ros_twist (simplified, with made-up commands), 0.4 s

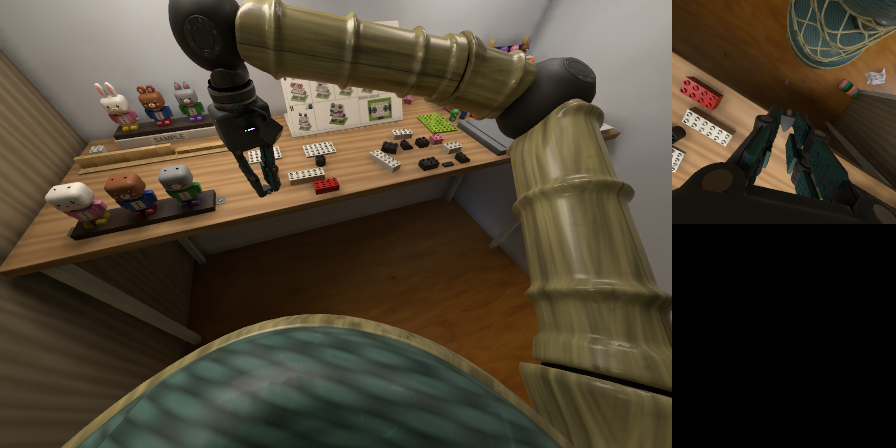R 430 253 871, 0 -2 -100, -77 64 -1, 17. Base. Head 15 50. Camera 125 20 1159, 62 17 -77, 26 -97 0

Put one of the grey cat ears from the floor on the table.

twist: {linear: {x: 0.149, y: 0.244, z: -0.017}, angular: {x: 0.00, y: 0.00, z: -0.64}}
gripper: {position: 0.008}
cmd_vel: {linear: {x: 0.000, y: 0.000}, angular: {z: 0.000}}
head: {pan: 0.00, tilt: 0.00}
